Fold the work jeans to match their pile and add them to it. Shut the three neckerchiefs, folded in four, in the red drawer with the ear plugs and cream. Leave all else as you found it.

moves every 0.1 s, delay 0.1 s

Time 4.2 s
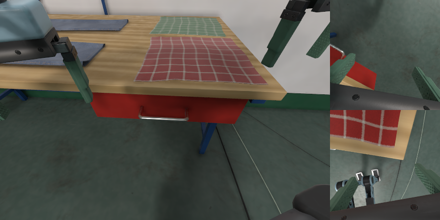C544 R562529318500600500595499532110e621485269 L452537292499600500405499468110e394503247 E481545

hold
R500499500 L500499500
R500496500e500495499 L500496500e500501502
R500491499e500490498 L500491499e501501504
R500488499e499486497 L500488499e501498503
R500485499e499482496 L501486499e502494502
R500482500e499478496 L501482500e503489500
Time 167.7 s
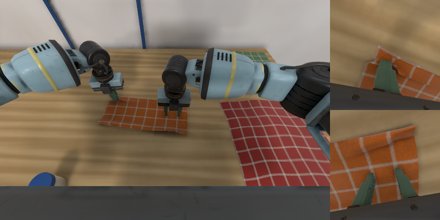C554 R509618331500600500600500495040e579552303 L443617349500600500600500509000e394551291 E500555

L488502501
L487502501
L487502501
L492502501
hold
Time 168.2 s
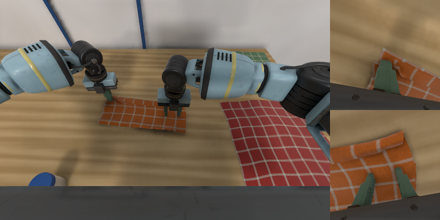C554 R509618331500600500600500495040e579552303 L438617349501600500600499509000e391551290 E500555

hold
hold
R501491500 L498492500500500501540
R503481500 L497482500500500501540
R506473500500503500500 L500475500500501500540
R511472498500507500500 L504476499500501500540
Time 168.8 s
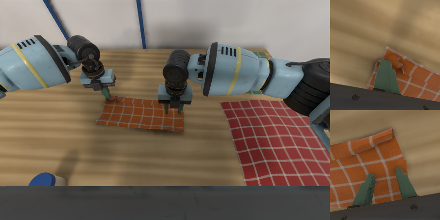C554 R510611331500600500600500494040e581549303 L437610349500600500600500509000e390548289 E500555

R522475496500510500500 L510480496500502500540
R532481494499512500500e530488492 L516485494500502500540
R537485493499511500500e534489489 L519489492500502500540
R538486492500509499500e534491487 L520490492500502500500
R538487491500508499500e536493484 L520492492
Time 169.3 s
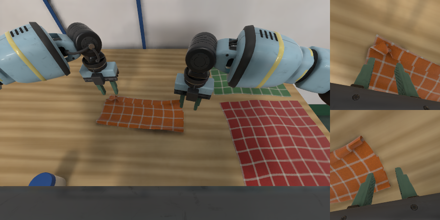C554 R527600328500600500597500475040e597543298 L445602346500600500600500505050e392545291 E500555

R539487492500508500500e535493482 L521491492500501500500e509493506
R539488492500507500500e534494480 L521492492499502500500
R539488492499507500500e532494479 L521492492
R539488491499506500500e531494477 L520493492500501500500
R538487492500506500500 L520492492
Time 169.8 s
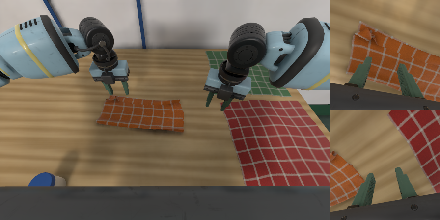C554 R548593323500600500592500461040e616539286 L456598342500600500600500503050e397542294 E500555

R539488492500506499500 L521492492500501500500
R538490492499506499500 L520493492
R534490493500505500500 L518493493500501500500
R529491493500504500500 L515495494
R521493495500503499500 L511496496500501499500
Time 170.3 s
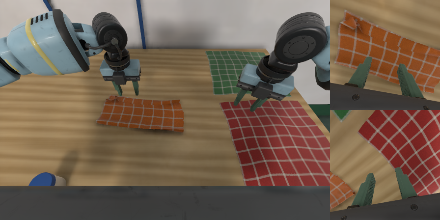C554 R568587318500600500588500452040e629538273 L467594338499600500600501502050e402541297 E500555

R514495497500502499500 L507497497
R507498499 L504499499
hold
L500500500
R500500500
hold
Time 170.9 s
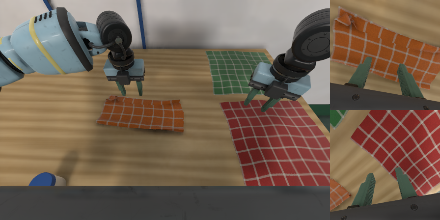C554 R571586318500600500587500451040e631537270 L469593337500600500600500501050e403541297 E500555

hold
L510501498500501501500
L522503496
L531505494500502501500
L536506493
L538506493500502500500
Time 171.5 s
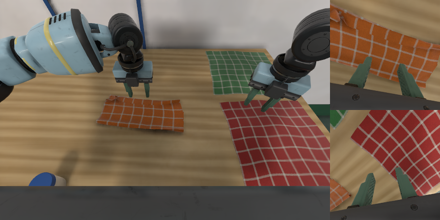C554 R571586318501600500587500451040e631537270 L479595335499600500600501499050e413542301 E500555

L538507493500503501500
L538508492500503501500
L538510492500502501500
L537512493500503501500
L536514493500504501500
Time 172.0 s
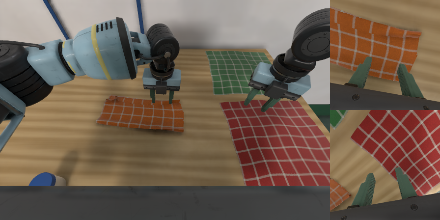C554 R571586318501600500587500451040e631537270 L500600332497600500600503494050e432544304 E500555

L531521494
L523528496500502500500
L514528497
L509523499
L504517499
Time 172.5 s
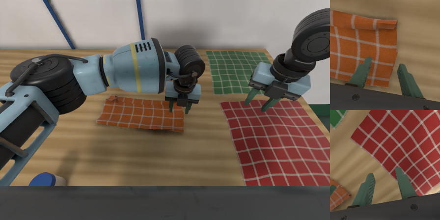C554 R571586318501600500587500451040e631537270 L513612329496600500599504490050e444551303 E500555

L502513499
L501509500
L500507500
L500504500
hold
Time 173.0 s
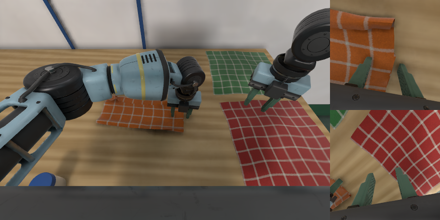C554 R571586318500600500587500451040e631537270 L514617329497600500599503490050e445554303 E500555

hold
L498503500500500500475
L497503500
L496502501
L497502500
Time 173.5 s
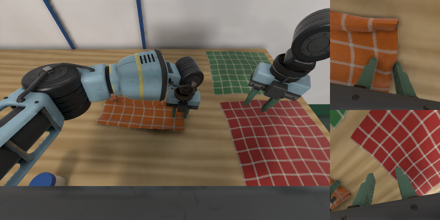C554 R571586318501600500587500451040e631537270 L513617329497600500599503490025e444554303 E500555

hold
hold
hold
L497502500500500500490
L496502500500500500490
L496502500500500500490e497497501
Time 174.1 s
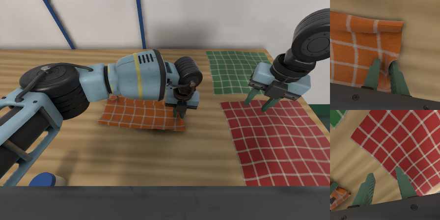C554 R571586318500600500587500451040e631537270 L512617329497600501599503490015e443554303 E500555

L496502500499499500492
L497502500499499500495
hold
hold
L494496501500500499500
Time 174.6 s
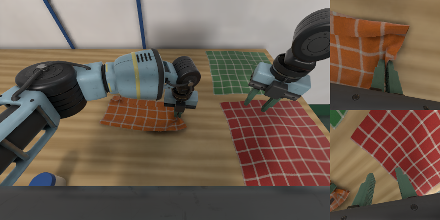C554 R571586318500600500587500451040e631537270 L511617329497600500600503491004e442553303 E500555

L489490501500500497500
L484482502500500494500
L480479501500500493500
L478478502500500492500
L477479502500500492500
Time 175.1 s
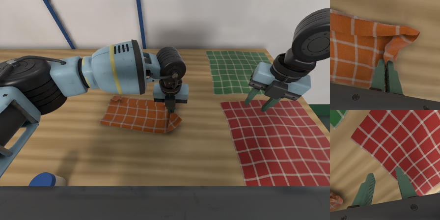C554 R571586318500600500587500451040e631537270 L502608330508600501599492491004e427550303 E500555

L475481503499500492500
L475483503499500491500
L474484503499500489500
L474485503498501489500
L473487503498501489500
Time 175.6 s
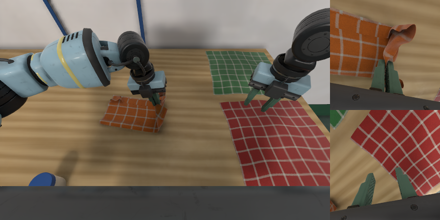C554 R571586318500600500587500451040e631537270 L488598331526597499596474490004e406549298 E500555

L473489503499500489500
L476491503499500491500
L480492503499500493500
L486495502499500495500
L490497502499500496500
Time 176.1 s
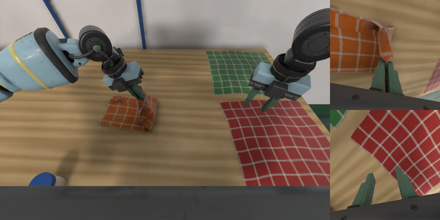C554 R571586318500600500587500451040e631537270 L476594333540591498591460490004e392551290 E500555

L495498501
hold
hold
hold
hold
hold
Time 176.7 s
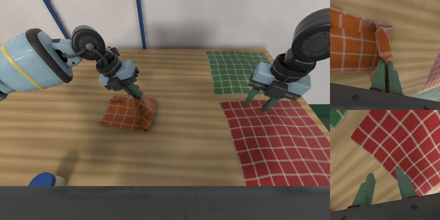C554 R571586318500600500587500451040e631537270 L475593333542591497590458491004e391551289 E500555

hold
L499500500
hold
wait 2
L493502500500500498500
L485505501499500495500
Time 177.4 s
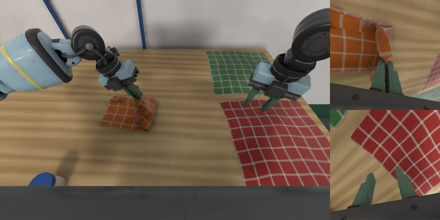C554 R571586318500600500587500451040e631537270 L474594333543590497590457491004e389552288 E500555

L479507503499500493500
L476508504499500493500
L475510503499500492500
L475510504499500491500
L476511504499500491500e485506484
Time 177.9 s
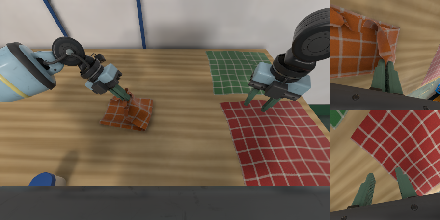C554 R571586318500600500587500451040e631537270 L461598334556583495583444491004e380557279 E500555

L476512503499500492500
L476513503499500493500
L476514503499499494500
L477516503500499495500
L478517503500500495500
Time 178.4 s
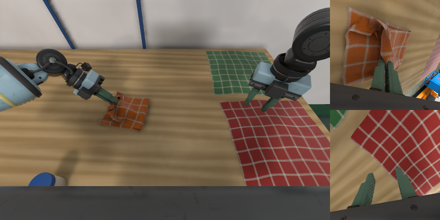C554 R571586318500600500587500451040e631537270 L448606336566575494575434493004e375561272 E500555

L481515503500500496500
L484514503500500496500
L489511501500500497500
L492509500
L496504501
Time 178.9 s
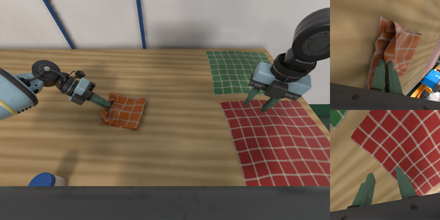C554 R571586318500600500587500451040e631537270 L440612337570571494571430493004e374564269 E500555

L499501501500500499500
hold
hold
hold
L495498500500500500524
L490496500
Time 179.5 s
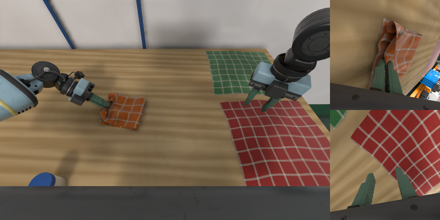C554 R571586318500600500587500451040e631537270 L439612337571570494570429493005e374564269 E500555

L487496501500500501500
L487496502500500502500
L487496502500500503500
L487496501
L487496501500500501500
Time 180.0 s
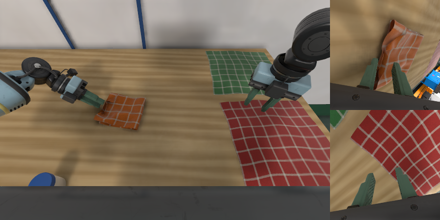C554 R571586318500600500587500451040e631537270 L432610337569573494572431493028e372562268 E500555

L488496501500500501500
L488496501500500502500
L488496501500500502500
L490493501500499505500
L493488500500497508500
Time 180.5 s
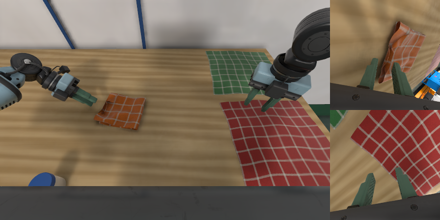C554 R571586318500600500587500451040e631537270 L426607338565576495575435493028e371559267 E500555

L495482498500496512500
L496479497500496515500
L497477497500495516500
L500478497500494516500
L506479496499494515500
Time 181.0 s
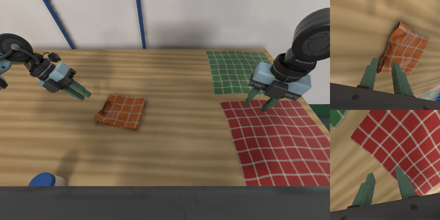C554 R571586318501600500587500451040e631537270 L424596337543590500590457501028e369551267 E500555

L513480495498494515500
L521481494498493515500e512484519
Re501497499 L527482492498493515500
L528484492498494513500
L525487493498495510500
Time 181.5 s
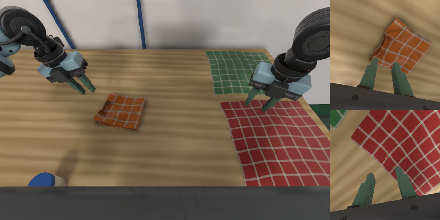C554 R571585318501600500587500451040e631536270 L435586333517599501598483514028e375543277 E500555

L519491495499497507500
L513494497499498505500
hold
L502499500
L500500500500500500500
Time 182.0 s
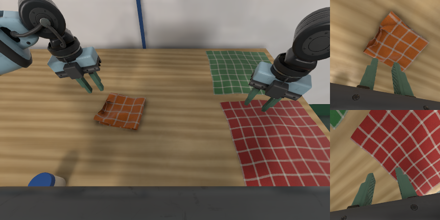C554 R571585318500600500587500451040e631536270 L441583332509600500598491518028e380541282 E500555

hold
L500501500500501500527
L500503502500504500500
L500506505500509501500
L501509508501513501500
L502511509501516501500
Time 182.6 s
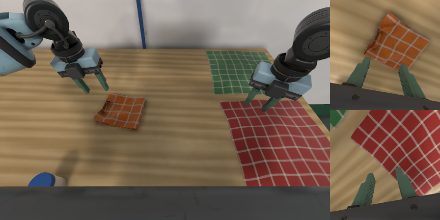C554 R571585318500600500587500451040e631536270 L441585334508600500600492506055e381542283 E500555

L502511509501518502500
L501511509501518502500
L501511509501517501500
L501511509501517501500
L501511510501517502500
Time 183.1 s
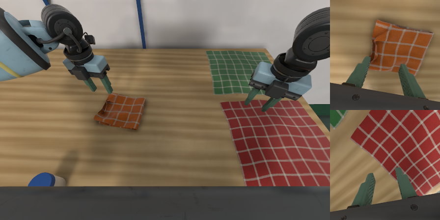C554 R571585318500600500587500451040e631536270 L442591339504600499596495472055e385545286 E500555

L502511510501517502500
L502511509501518501500
L501511509502517501500
L500510508501515501500
L500508507501513501500
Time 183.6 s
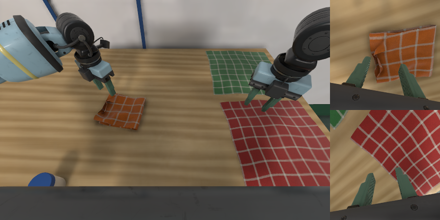C554 R571585318500600500587500451040e631536270 L443597344501600499582499443055e389547289 E500555

L501506505501509501500
L501504503501506501500
hold
L500500501500501500500
hold
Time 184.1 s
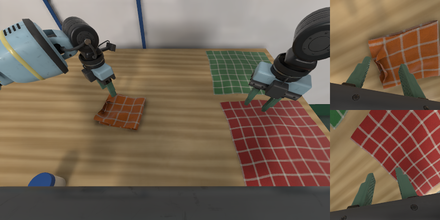C554 R571585318500600500587500451040e631536270 L443599346500600500576500435055e391547290 E500555

L500500500
L500501500500500500535
L498506501
L496512502
L495516502
L496517503
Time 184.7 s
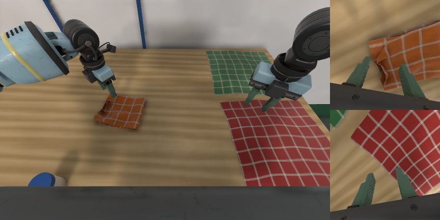C554 R571585318500600500587500451040e631536270 L442603346500600500576500435055e390549289 E500555

L496516503e500503499
L496516502
L496515503
L496516502
L496512502
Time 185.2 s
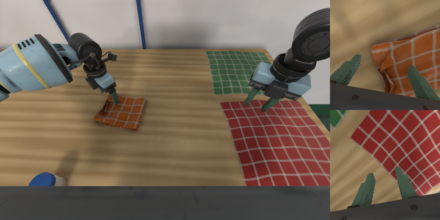C554 R571586318500600500587500451040e631536270 L440612348500600500576500435090e391552289 E500555

L497509502
hold
hold
L500500500
L500500500
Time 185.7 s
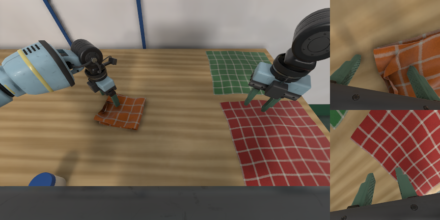C554 R571586318500600500587500451040e631536270 L439615348500600500576500435090e391553289 E500555

hold
L497499503
L494498506
L491497509
L489497510
L488497511
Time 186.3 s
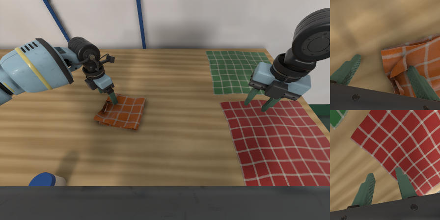C554 R571586318500600500587500451040e631536270 L435614352500600500576500435090e391553289 E500555

L487497511
L487497511
L487498511
L487498512
L487497511
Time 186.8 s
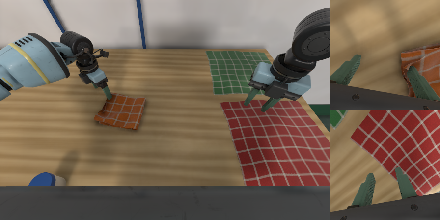C554 R571586318500600500587500451040e631536270 L428613358500600500576500435090e392552290 E500555

L488495510
L489492510
L491489508
L494487506
L498485502501498500500
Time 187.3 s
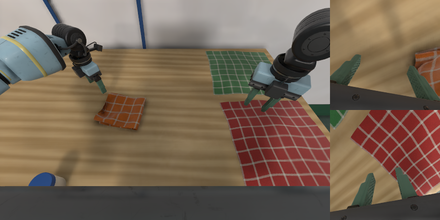C554 R571586318500600500587500451040e631536270 L422608362500600500576500435090e394549292 E500555

L502484498500496500500
L504486495500496500500
L507487493500496500500
L508488491500496500500
L508489490500496500500
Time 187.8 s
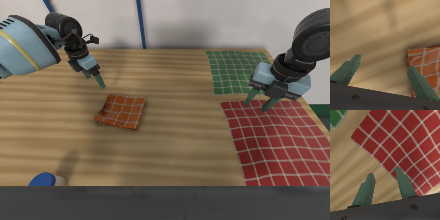C554 R571586318500600500587500451040e631536270 L425600360500600500580500441090e392546290 E500555

L508490490500497500500
L509490490499498500500
L509490489499498500500
L509490489500497500500
L509490490
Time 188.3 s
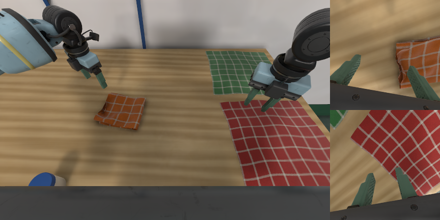C554 R571586318500600500587500451040e631536270 L430595354500600500584500445090e389544289 E500555

L510490490500498500500
L510490490499498500500
L509491490499498500500
L509491489500498500500
L509491489500498500500
